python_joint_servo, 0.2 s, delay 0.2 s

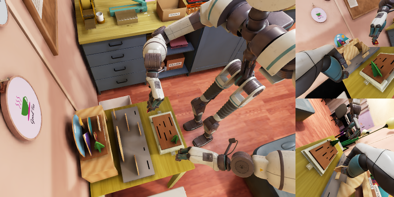R joints 51 37 -41 126 58 -62 -40, 588 6 135, 47 17 -87, -3 98 18, 0, tips 21 49 153, 25 69 155, 9 56 78. L joints 72 92 -79 128 19 -5 61, 557 318 147, 35 -32 -88, -77 44 -46, 13, tips 21 -41 153, 30 -74 155, 6 -75 154. Torso joints 501. Base. Camera 818 464 1039, -23 -48 -85, -91 41 1
right.servo_j([0.887, 0.652, -0.713, 2.193, 1.016, -1.077, -0.694])
right.gripper.move(0.000)
right.move_thumb(0.021, 0.049, 0.153)
right.move_index(0.025, 0.069, 0.155)
right.move_middle(0.009, 0.056, 0.078)
left.servo_j([1.256, 1.606, -1.387, 2.242, 0.336, -0.096, 1.070])
left.gripper.move(0.013)
left.move_thumb(0.021, -0.041, 0.153)
left.move_index(0.030, -0.074, 0.155)
left.move_middle(0.006, -0.075, 0.154)
torso.move(0.501)
base.move(0.000, 0.000, 0.000)

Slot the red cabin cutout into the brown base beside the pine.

right.servo_j([1.009, 0.540, -0.849, 1.978, 1.497, -1.193, -1.303])
right.move_thumb(0.023, 0.060, 0.149)
right.move_index(0.026, 0.058, 0.151)
right.move_middle(0.009, 0.056, 0.079)
left.servo_j([1.256, 1.606, -1.387, 2.242, 0.337, -0.095, 1.070])
left.move_middle(0.006, -0.074, 0.154)
